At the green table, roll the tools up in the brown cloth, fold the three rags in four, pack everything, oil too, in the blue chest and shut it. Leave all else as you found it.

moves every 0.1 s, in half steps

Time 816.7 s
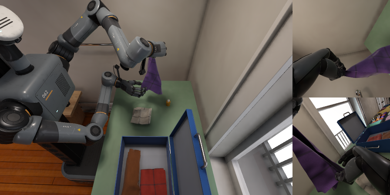C549 R492656408587534536539499408028t517524623i525569625m506569624r485569621e432657329 L510603413481558580403500477000t516460624i524449625m506453624r487452621e441563443

Rt500503500i500495500m500496500r500495500
Rt500503501i500495500m500496501r500495500
Ri500495500m500496501r500495500
Rt500504500i499495500m500495500r500495500
Rt500505500i499495500m500494500r500495500
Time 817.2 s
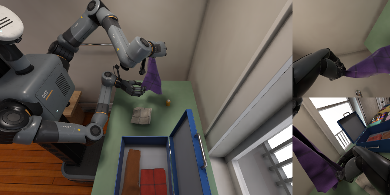C549 R492656408587534536539499408017t517528624i525561625m506563625r486561621e432657329 L510603413481558580403500477000t516460624i524449625m506453624r487452621e441563443

Rt500505500i499494500m500494500r500495500
Rt500505500i499494500m500494500r500495500
Rt499505500i499494500m500494500r500495500
Rt499505500i499495500m500494500r500495500
Rt500505500m500495500r500496500
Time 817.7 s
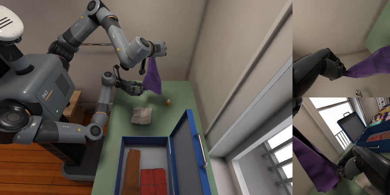C549 R492656408587534536539499408000t516536624i524553625m506553625r487554621e432657329 L510603413481558580403500477000t516460624i524449625m506453624r487452621e441563443

Rt500506500i500495499m500494499r500495500
Rt500506500i500495499m500495500r500495500
Rt500507499m500496499
Rt501509497i499494498
Rt502516495i499491497m500494497r500499500
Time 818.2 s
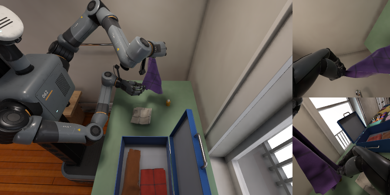C549 R492656408587534536539499408000t516537625i524551625m506550626r487548621e432657329 L510603413481558580403500477000t516460624i524449625m506453624r487452621e441563443

Rt502521492i499488495m500493496
Ri499488495
hold
hold
hold
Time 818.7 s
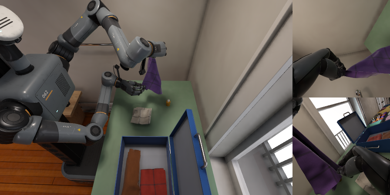C549 R492656408587534536539499408000t516539624i524551625m506549625r487548621e432657329 L510603413481558580403500477000t516460624i524449625m506453624r487452621e441563443

hold
hold
hold
hold
hold
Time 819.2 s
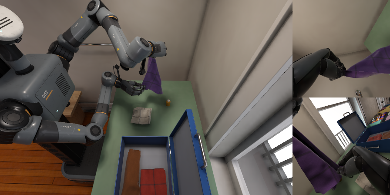C549 R492656408587534536539499408000t516539624i524551625m506549625r487548621e432657329 L510603413481558580403500477000t516460624i524449625m506453624r487452621e441563443

hold
hold
hold
hold
hold
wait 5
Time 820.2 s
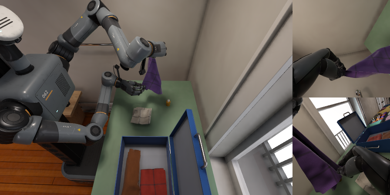C549 R492656408587534536539499408000t516539624i524551625m506549625r487548621e432657329 L510603413481558580403500477000t516460624i524449625m506453624r487452621e441563443

R500498500498496501500 L499498506497502500500e492492506
R500494500495494504500 L499496514494502499500e483486514
R498490501494494505500 L497494521492502499500e480484519
R497490503494492505500e498504494 L495496522492502499500e479488525
R498490501494492505500e493508495 L496496524489502499500e482492528
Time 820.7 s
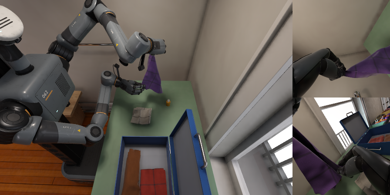C549 R492655408584538539544497410000t516539624i524551625m506549625r487548621e432657328 L509603417483562577402500479000t516460624i524449625m506453624r487452621e437560447

R500490500491492505500e495508494 L496496524489502499500
R499490498491490505500 L496496527489504499500
R499488498491490505500 L495498528489504499500
R499488498491490508500 L495496528489502499500
R498488501491490508500 L495498528489502499500
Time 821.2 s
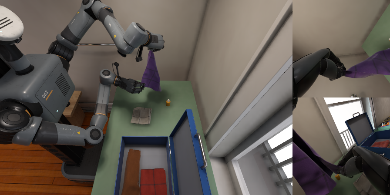C549 R492652408578546543552493415000t516539624i524551625m506549625r487548621e433657326 L508602424485570570402498481000t516460624i524449625m506452625r487452621e432561456

R497488500489490506500 L493500529486504499500
R497486500488488507500 L492500530486504499500
R497486500489488509500 L493500532486504499500
R496486501489488509500 L492502530486504499500
R496486501488488507500 L490504532486504499500
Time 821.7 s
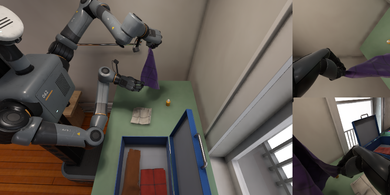C549 R490649408569556546561488422000t516539624i524551625m506549625r487548621e434655323 L507603432489578561401497485000t516460624i524449625m506452625r487452621e425563467

R496486501488488507500e518478487 L488504533486502499500
R496486501488486507500e521476488 L488506533483502498500
R496486501486486509500e515482490 L488506533483504498500
R496486501488486510500 L487508531483504498500
R496484501488486510500 L486508530483504498500
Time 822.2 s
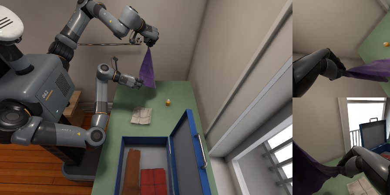C549 R489646409559566546571485431000t516540624i524551625m506549625r487548621e438651321 L504605440492587549401497489000t516460624i524449625m506452625r487452621e416568477

R496488501486486509500 L484510531484504500500
R493488501486486509500 L484512531484504500500
R493488501488486510500 L486514530483504498500
R496486501488486510500 L486514530483504498500
R494486502486486509500 L485514528485504497500
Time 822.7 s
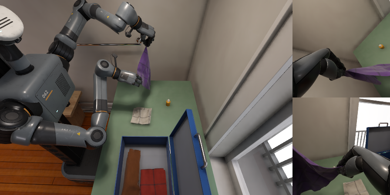C549 R487643409547577544581484443000t515540624i524551625m506550625r487548621e440648320 L500608448494593536400497493000t516460624i524450625m506452625r487452621e406574485

R493488501486486509500e512482498 L483516527483504498500
R493488501486486509500e518472493 L482518525483504498500
R493488501486486509500e524460491 L482520525483504498500
R494490502486486509500e524456488 L482522525483506498500
R494492502488486510500e522454489 L482522525483504498500
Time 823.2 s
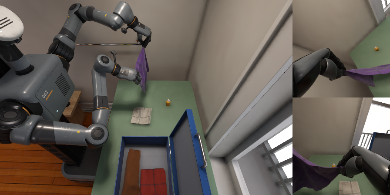C549 R485640409535585539589484456000t515540624i524551625m506550625r487548621e445640319 L495614454497598521400498498000t516460624i524450625m506452625r487452621e394580490

R493490504488486510500e521454491 L482522523484504500500
R493490501486486509500e518454490 L481522521484504500500
R493492501486486509500e516456492 L481522518485504497500
R491492502488488510500e512466495 L481524518485504497500
R491492502489488509500 L483524517486504499500
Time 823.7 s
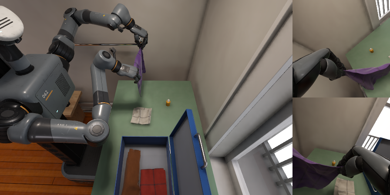C549 R483639410523592532594487470000t515540624i524551625m506550625r487548621e450628317 L490620459500600507400499502000t516460624i524450625m506452625r487452621e383587493

R494494502489488509500 L483524517486504499500
R493496501488488507500 L483526514490502500500
R491494502488488507500 L482524513
R493496501491488508500 L484524508
R493496501491488508500 L484524508
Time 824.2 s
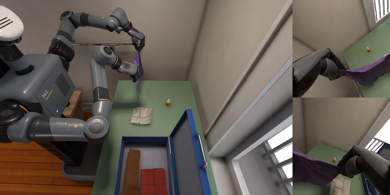C549 R480638410513596524598492481000t515540624i524551625m506550625r487548621e450626318 L486626463500600500400500504000t516460624i524450625m506452625r487452621e376591493

R494496502489490506500 L484524506
R493496504489490506500 L484522506
R493498504492490506500e504482502 L485522507
R493498504492490506500e506474501 L485522507
R494498502492492506500e506472501 L487520503
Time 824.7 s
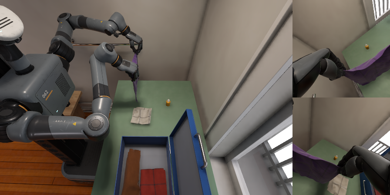C549 R478637411505599517600497491000t515540624i524551625m506550625r487548621e451621319 L482633465500600500400500503000t516460624i524450625m506452625r487452621e371593493

R494500499494492505500 L488518502
R496500498493494504500e503480497 L488518502
R497498500493494504500e504472499 L490516500
R498498501497496503500
L498502501
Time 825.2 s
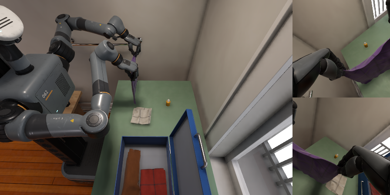C549 R477637411500599511600500497000t515540624i524551625m506550625r487548621e452616319 L479637465500600500400500504000t516460624i524450625m506452625r487452621e368594492

L500500500
hold
hold
hold
hold
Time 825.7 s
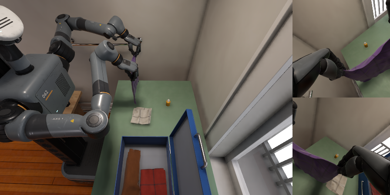C549 R477637411500599511600500497000t515540624i524551625m506550625r487548621e452616319 L479637465500600500400500504000t516460624i524450625m506452625r487452621e368594492

hold
hold
hold
hold
hold
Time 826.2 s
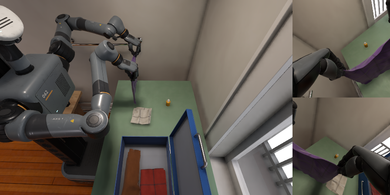C549 R477637411500599511600500497000t515540624i524551625m506550625r487548621e452616319 L479637465500600500400500503000t516460624i524450625m506452625r487452621e368594492

hold
hold
hold
hold
hold
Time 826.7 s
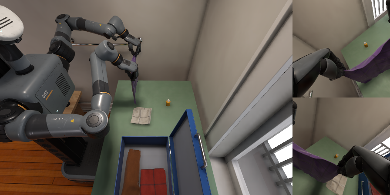C549 R477637411500599511600500497000t515540624i524551625m506550625r487548621e452616319 L479637465500600500400500504000t516460624i524450625m506452625r487452621e368594492

hold
hold
hold
hold
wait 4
R497498500e502490499 L497500500
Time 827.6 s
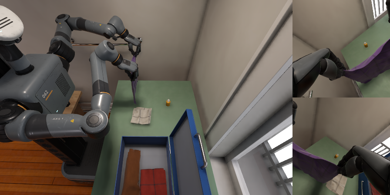C549 R477637411500599511600500497000t515540624i524551625m506550625r487548621e452616319 L479637465500600500400500504000t516460624i524450625m506452625r487452621e368594492

R493498501e502482493 L493498501
R489498499e502480493 L490498500
R486498499e502482496 L487498500502500499500
R486498499e502482496 L484500500
R487498500e502482499 L484498503
